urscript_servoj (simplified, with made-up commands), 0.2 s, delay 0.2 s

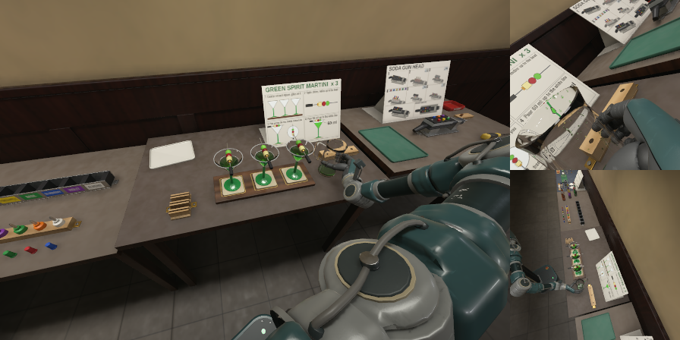R joints 56 100 -115 97 139 55 56, 364 -661 898, 95 -9 -28, -9 -100 1, 72, tips 16 6 124, 21 93 125, 4 93 126, -13 93 121, -27 88 110. Torso joints 697. Base. Head -38 46. Camera 114 -56 1420, 55 -42 -72, -61 -79 0
servoj([0.9711, 1.7537, -2.0005, 1.6995, 2.4208, 0.9524, 0.9691])
rq_move(63)
set_thumb([0.016, 0.006, 0.124])
set_index([0.021, 0.093, 0.125])
set_middle([0.004, 0.093, 0.126])
set_ring([-0.013, 0.093, 0.121])
set_little([-0.027, 0.088, 0.110])
set_torso([0.697])
set_base([0.000, 0.000, 0.0000])
set_head([-0.6589, 0.7985])

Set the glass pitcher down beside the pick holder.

servoj([0.9712, 1.7536, -2.0001, 1.6987, 2.4206, 0.9504, 0.9704])
rq_move(0)
set_thumb([0.016, -0.009, 0.123])
set_index([0.021, 0.102, 0.125])
set_middle([0.004, 0.106, 0.126])
set_ring([-0.013, 0.106, 0.121])
set_little([-0.027, 0.099, 0.105])
set_base([0.000, 0.000, 0.0004])
set_head([-0.6563, 0.7988])
